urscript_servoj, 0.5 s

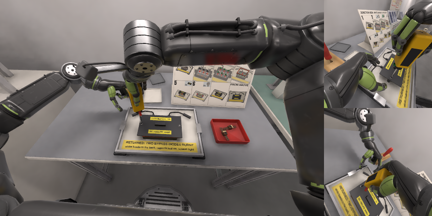R joints 113 8 -87 106 78 -77 73, 390 118 201, -1 0 -100, 86 50 -1, 36, tips 21 22 124, 20 73 126, 2 73 126, -13 62 121, -28 67 109. L joints 65 61 -60 97 125 -65 -2, 438 175 116, -46 -53 -71, -75 66 -1, 66, tips 15 -6 125, 24 -87 126, 7 -87 125, -10 -40 66, -21 -39 60. Torso joints 392. Base. Head 4 48. Camera 102 7 479, 66 4 -75, 7 -100 0
servoj([1.9639, 0.1337, -1.5160, 1.8522, 1.3646, -1.3449, 1.2749]) # right
rq_move(160) # right
set_thumb([0.021, 0.022, 0.124]) # right
set_index([0.020, 0.073, 0.126]) # right
set_middle([0.002, 0.073, 0.126]) # right
set_ring([-0.013, 0.062, 0.121]) # right
set_little([-0.028, 0.067, 0.109]) # right
servoj([1.1285, 1.0710, -1.0543, 1.6900, 2.1837, -1.1386, -0.0265]) # left
rq_move(79) # left
set_thumb([0.015, -0.006, 0.125]) # left
set_index([0.024, -0.087, 0.126]) # left
set_middle([0.007, -0.087, 0.125]) # left
set_ring([-0.010, -0.040, 0.066]) # left
set_little([-0.021, -0.039, 0.060]) # left
set_torso([0.392])
set_base([0.000, 0.000, 0.0000])
set_head([0.0653, 0.8436])

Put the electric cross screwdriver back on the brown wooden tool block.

servoj([1.9507, 0.1683, -1.4937, 1.8533, 1.3946, -1.2826, 1.1186]) # right
rq_move(204) # right
set_thumb([0.031, 0.056, 0.111]) # right
set_index([0.020, 0.051, 0.120]) # right
set_middle([0.003, 0.062, 0.122]) # right
set_ring([-0.013, 0.064, 0.121]) # right
servoj([1.1256, 1.0750, -1.0541, 1.6971, 2.1832, -1.1343, -0.0262]) # left
set_thumb([0.015, -0.007, 0.125]) # left
set_torso([0.393])
set_base([0.000, 0.000, 0.0003])
set_head([0.0682, 0.8432])
